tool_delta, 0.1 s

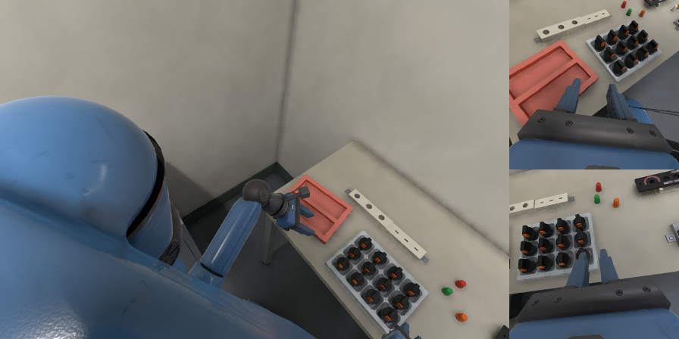R 377 716 26, 56 72 41, 59 0 -81, 24. L 168 705 313, 73 68 -8, -11 0 -99, 49. Base. Camera 1603, 0 80 59, 100 0 0

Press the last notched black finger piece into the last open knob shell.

R492517483500500500500 L500500500 B500500500
